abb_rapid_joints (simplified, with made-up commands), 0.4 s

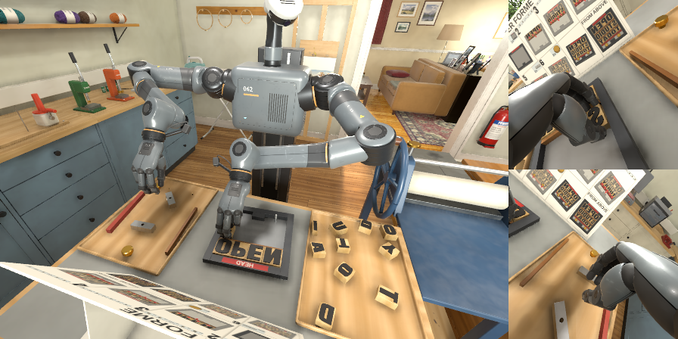R joints 37 92 -47 139 50 -59 66, 505 -232 112, -1 -1 -100, 100 9 -1, 18, tips 17 29 124, 25 64 124, 6 64 124, -13 40 67. L joints 69 45 -89 121 25 -84 106, 522 3 35, 12 0 -99, -99 -8 -12, 37, tips 17 -20 124, 26 -73 125, 6 -73 124, -13 -42 57. Torso joints 649. Base. Camera 945 201 538, -80 -23 -55, -29 96 2
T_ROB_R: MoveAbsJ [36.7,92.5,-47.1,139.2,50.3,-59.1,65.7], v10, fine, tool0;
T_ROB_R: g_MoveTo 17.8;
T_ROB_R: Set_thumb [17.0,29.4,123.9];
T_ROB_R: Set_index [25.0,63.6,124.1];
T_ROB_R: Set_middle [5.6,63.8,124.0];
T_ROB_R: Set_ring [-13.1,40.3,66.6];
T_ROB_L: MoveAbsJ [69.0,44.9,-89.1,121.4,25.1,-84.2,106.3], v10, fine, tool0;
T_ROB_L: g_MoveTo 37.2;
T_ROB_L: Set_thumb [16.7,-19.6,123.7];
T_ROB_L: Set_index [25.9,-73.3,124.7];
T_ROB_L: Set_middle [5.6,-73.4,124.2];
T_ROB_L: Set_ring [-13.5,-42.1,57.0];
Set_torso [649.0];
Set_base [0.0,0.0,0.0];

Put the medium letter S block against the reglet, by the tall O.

T_ROB_R: g_MoveTo 17.6;
T_ROB_R: Set_thumb [17.0,29.8,124.3];
T_ROB_R: Set_index [24.9,63.8,124.1];
T_ROB_R: Set_middle [5.6,64.0,124.1];
T_ROB_R: Set_ring [-13.1,39.6,66.6];
T_ROB_L: g_MoveTo 40.4;
T_ROB_L: Set_thumb [16.7,-18.3,123.7];
T_ROB_L: Set_index [25.9,-74.3,124.7];
T_ROB_L: Set_middle [5.6,-74.6,124.3];
T_ROB_L: Set_ring [-13.2,-41.3,57.4];
